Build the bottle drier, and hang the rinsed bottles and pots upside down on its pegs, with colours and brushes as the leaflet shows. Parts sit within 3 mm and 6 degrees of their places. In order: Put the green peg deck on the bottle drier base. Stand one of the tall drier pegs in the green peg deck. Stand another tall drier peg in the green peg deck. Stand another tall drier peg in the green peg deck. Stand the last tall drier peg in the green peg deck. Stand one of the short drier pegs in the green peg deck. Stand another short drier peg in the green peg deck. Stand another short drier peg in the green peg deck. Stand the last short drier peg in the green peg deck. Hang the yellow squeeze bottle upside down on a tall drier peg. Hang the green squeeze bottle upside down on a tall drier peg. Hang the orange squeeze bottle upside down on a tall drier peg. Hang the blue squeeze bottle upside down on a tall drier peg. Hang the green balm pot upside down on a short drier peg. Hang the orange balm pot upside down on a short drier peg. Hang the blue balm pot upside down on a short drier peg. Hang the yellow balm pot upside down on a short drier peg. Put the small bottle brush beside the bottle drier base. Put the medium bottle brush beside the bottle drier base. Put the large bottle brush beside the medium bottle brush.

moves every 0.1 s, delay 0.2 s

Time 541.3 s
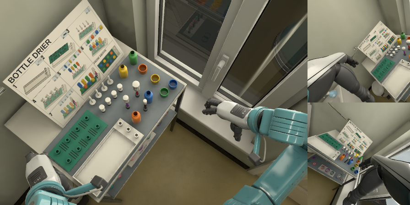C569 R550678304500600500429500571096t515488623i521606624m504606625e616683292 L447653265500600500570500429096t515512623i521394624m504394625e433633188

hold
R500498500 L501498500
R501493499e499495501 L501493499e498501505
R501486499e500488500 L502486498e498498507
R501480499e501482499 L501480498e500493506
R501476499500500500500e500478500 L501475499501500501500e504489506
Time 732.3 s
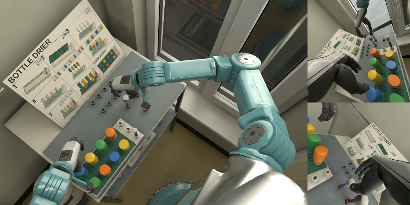C569 R476722344501600500404501528031t515524624i522569625m505570625e571680347 L441715285500600501507501400047t515484624i521422625m504422626e427651192

R500500499
hold
hold
hold
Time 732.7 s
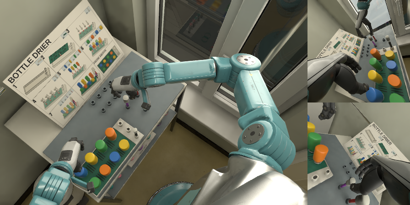C569 R476722344500600500404500528031t515524624i522569625m505570625e571680347 L441715286500600501507501400047t515484624i521422625m504422626e427651192

R499505500
R499511500
R499518500
R500520501
R500517500
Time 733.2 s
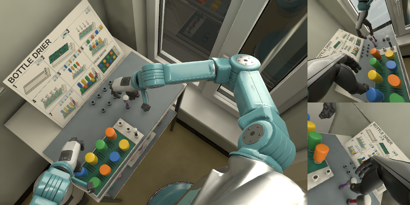C569 R475725344500600500404500528031t515524624i522569625m505570625e571681346 L441715286500600501507501400047t515484624i521422625m504422626e427651192

R500512500
hold
hold
R500500500
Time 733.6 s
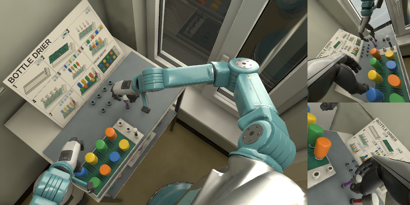C569 R475732344500600500404500528031t515524624i522569625m505570625e571683345 L441715286500600501507501400047t515484624i521422625m504422626e427651192

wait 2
Rt500505500i500495500m500496500
hold
Rt500505500i500495500m500496500
Rt500504500i500495500m500496500
Rt500504500i500495500m500496500
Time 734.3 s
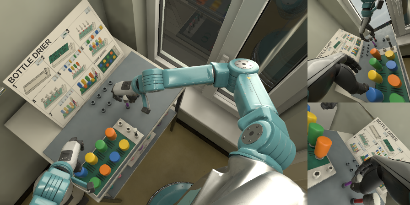C569 R475732344500600500404500528023t515528624i522565625m505567625e571683345 L441715286500600501507501400047t515484624i521422625m504422626e427651192

Rt500504500i500495500m500496500
Rt500504500i499495500m500496500
Rt500499500i499499500m500496501
Rt500499500m500496501
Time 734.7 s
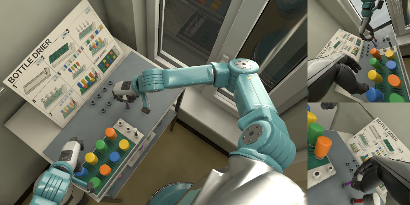C569 R475732344500600500404500528016t515531624i522561626m505563625e571683345 L441715286500600501507501400047t515484624i521422625m504422626e427651192

Rt500505499i500496499m500500499
R500496500t501507499e501495503
R500488500t500508498i500496499
R500478500t500506499m500499500
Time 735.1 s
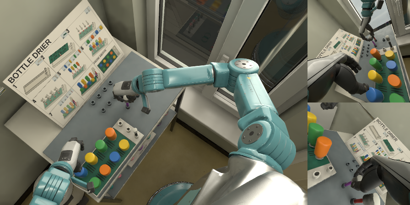C569 R475732344500600500404500528015t515530625i521559626m505560626e571683345 L441715286500600501507501400047t515484624i521422625m504422626e427651192

R500468500500498500500
R501469489500496500500
R503478469500493500500
R504489453500492500500
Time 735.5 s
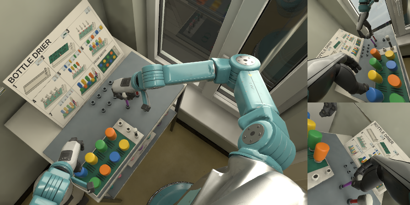C569 R475723344500600500404500527013t515532625i521559626m505562625e571680347 L441715286500600501507501400047t515484624i521422625m504422626e427651192

R504493447500491500500
R504499453500492500500
R503506467500495500500
R501509481499497500500
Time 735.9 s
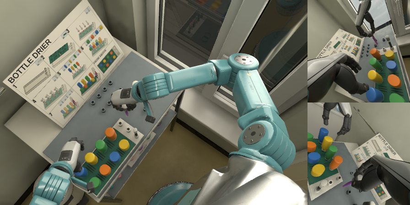C569 R477716327500600501401500516013t515532625i521559626m504561626e569680346 L442715285500600501507501400047t515484624i521422625m504422626e427651192

hold
Rt502505499i500496499m500498499
hold
hold
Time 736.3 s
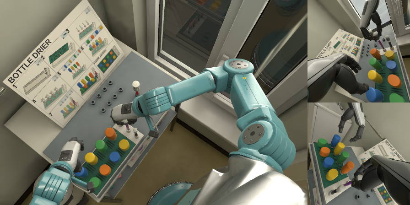C569 R477719317500600500401500511013t515532625i521559626m504561626e567684345 L441715286500600501507501400047t515484624i521422625m504422626e427651192

hold
hold
hold
R501502499
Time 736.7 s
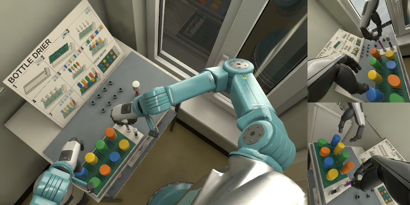C569 R477719317500600500401500511013t516532625i522558626m504561625e567684345 L441715286500600501507501400047t515484624i521422625m504422626e427651192

R501503498
R501504499
R500505500
R500506500
R500505499
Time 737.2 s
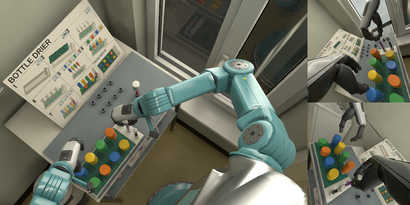C569 R478720317500600500401500511013t516532625i522558626m504561625e568684344 L441715285500600501507501400047t515484624i521422625m504422626e427651192

R500503500
hold
hold
hold
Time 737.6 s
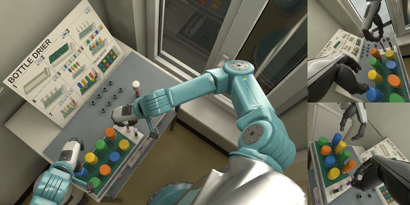C569 R478722317500600500401500511013t516532625i522558626m504561625e568685344 L441715286500600501507501400047t515484624i521422625m504422626e427651192

hold
R500505500
R500510500500500499500
R500512500
R499510500t500505499
R500506499
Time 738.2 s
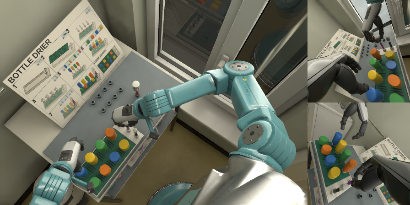C569 R478724317501600500401501511013t516532625i522558626m504561625e568686343 L441715286500600501507501400047t515484624i521422625m504422626e427651192

hold
R500501500
hold
hold
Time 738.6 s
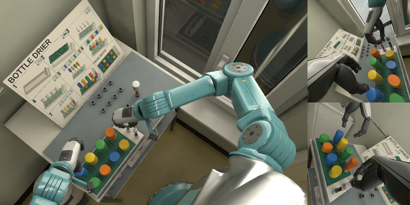C569 R478726317501600500401501511013t516532625i522558626m504561625e568686343 L442715285500600501507501400047t515484624i521422625m504422626e427651192

R500500500500501500500t500502499i500498499m500499500
Rt501500500i500501500m500500501
R500500500500501500500t500499500m500501500
Rt500498500i500502500m500502500
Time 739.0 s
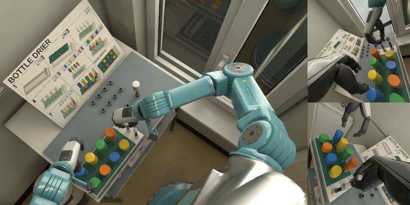C569 R478727317500600500401500512014t515531625i522559626m504561625e568687343 L441715286500600501507501400047t515484624i521422625m504422626e427651192

Rt500498500i500502500m500503499
R500499500t500497500i500503500m500503500
R500490500t500493500i500510500m500508500
R500481503t500491499i500512499m500510500
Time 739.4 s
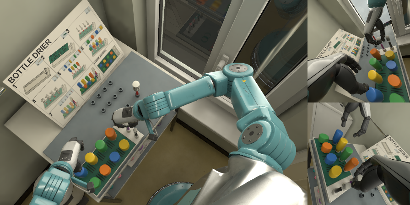C569 R478727317501600500401501512018t515530625i522561626m504563625e568687343 L441715286500600501507501400047t515484624i521422625m504422626e427651192

R502477515500501500500i500510500m500507500
R505478530500503500500
R508483543500505500500t500499500
R510489550500506500500i499500500
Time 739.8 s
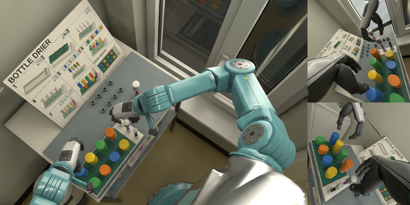C569 R478719321500600500401500513036t515521624i522572625m504573625e568684345 L441715285500600501507501400047t515484624i521422625m504422626e427651192

R510492553500506500500
R510493554500505500500
R509496551500505500500
R508502544500505501500
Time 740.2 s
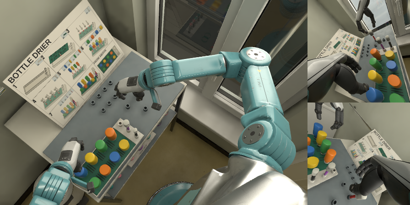C569 R483714345501600500402501522037t515521624i521573626m504573625e578672349 L441715285500600501507501400047t515484624i521422625m504422626e427651192

R505512527500504501500
R503520510500503500500e503501499
R501516500
R500506500
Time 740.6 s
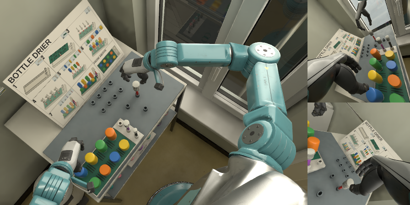C569 R485718357500600499404500527037t515521624i521573626m504573625e581670349 L442715286500600501507501400047t515484624i521422625m504422626e427651192

hold
hold
hold
hold
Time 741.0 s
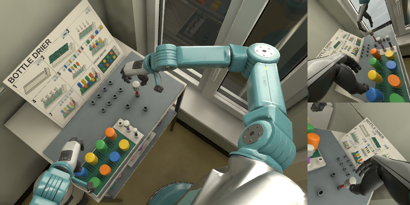C569 R485720357500600500404500528037t515521624i521573626m504573625e581670349 L441715286500600501507501400047t515484624i521422625m504422626e427651192

R499506499
R499512499
R499518500
R500520500
R500518500
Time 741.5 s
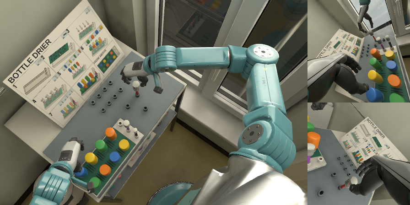C569 R485723357500600500404500528037t515521624i521573626m504573625e581672349 L441715286500600501507501400047t515484624i521422625m504422626e427651192

R500513500
R500507500
hold
hold
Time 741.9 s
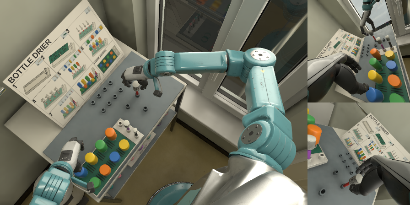C569 R485730357500600500404500528037t515521624i521573626m504573625e580675348 L441715286500600501507501400047t515484624i521422625m504422626e427651192

R500500500t500503500i500496500m500497500
Rt500505500i500494500m500495500
Ri500494500m500495500
Rt500504500i500494500m500495500
Rt500504500i500494500m500495500
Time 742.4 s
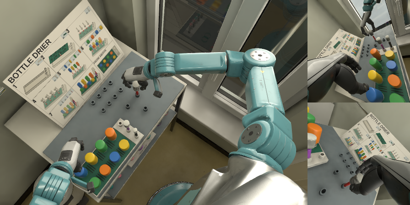C569 R485730357500600500404500528030t515524624i521569626m504569625e580675348 L441715286500600501507501400047t515484624i521422625m504422626e427651192

Rt500504500i500494500m500495500
Rt500504500i500494500m500495500
Rt500499500i500498499m500495500
Rt500502500i500497499m500499500
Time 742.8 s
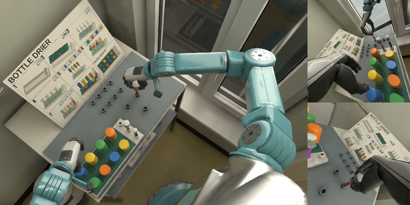C569 R485730357500600500404500528021t516527624i521563626m504564625e580675348 L441715286500600501507501400047t515484624i521422625m504422626e427651192

Rt500506499i500496499
R500499500
R500492500t500507498i500496499m500499499
R500484500m500498499
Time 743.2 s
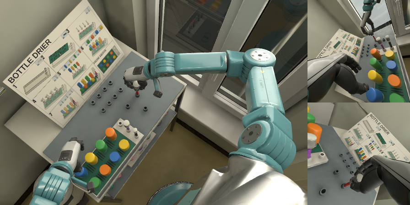C569 R485730357500600500404500528020t515527625i521561626m504562626e580675348 L441715286500600501507501400047t515484624i521422625m504422626e427651192

R500473500500498500500
R499467497500496500500
R492473482500492500500
R484484465500488500500
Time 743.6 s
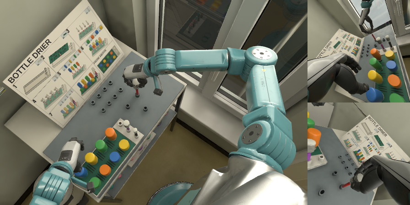C569 R485721357500600500403500526019t515528624i521561626m504563625e581671349 L441715286500600501507501400047t515484624i521422625m504422626e427651192

R479493454500485500500t501505499
R477495451500485500500
R477497450499486500500
R478498453499486500500
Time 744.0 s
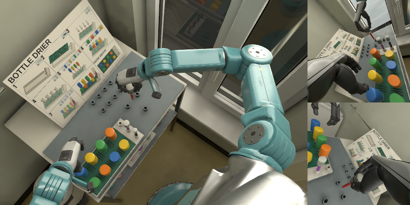C569 R479715345500600500401500511019t515528624i521561626m504563625e575673349 L441715286500600501507501400047t515484624i521422625m504422626e427651192

R484504464500489500500
R490508477500493500500
R496507489
hold
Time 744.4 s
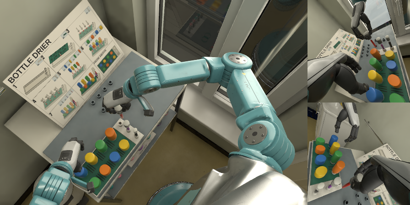C569 R471715326500600500400500492019t515528624i521561626m504563625e563680347 L441715285500600501507501400047t515484624i521422625m504422626e427651192

R500501500
hold
hold
hold
hold
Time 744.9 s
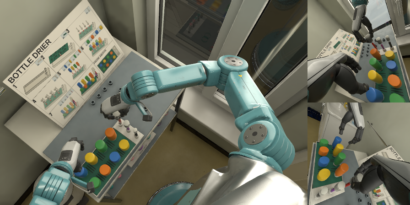C569 R469717323500600499401500490019t515528624i521561626m504563625e562681346 L441715286500600501507501400047t515484624i521422625m504422626e427651192

R499502500
R498504500
R498505500
R499505500t502505499
R500505500
R500505500
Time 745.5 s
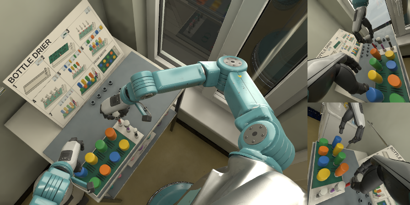C569 R469719323500600499401500490019t515528624i521561626m504563625e561682346 L441715286500600501507501400047t515484624i521422625m504422626e427651192

hold
hold
hold
hold
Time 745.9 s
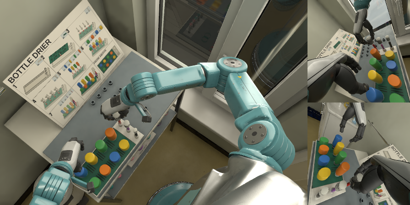C569 R469720323500600499401500490019t516528624i521561626m504562625e562683345 L441715286500600501507501400047t515484624i521422625m504422626e427651192

hold
R500505500
R500510500
R501512500
R501510499500500501500
R501506499
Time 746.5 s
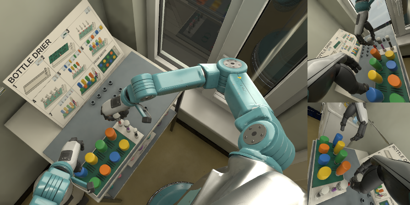C569 R469723323500600499401500490019t516528624i521561626m504562625e562683345 L441715286500600501507501400047t515484624i521422625m504422626e427651192

R500502500
hold
hold
hold
Rt500503500i500498500m500499500
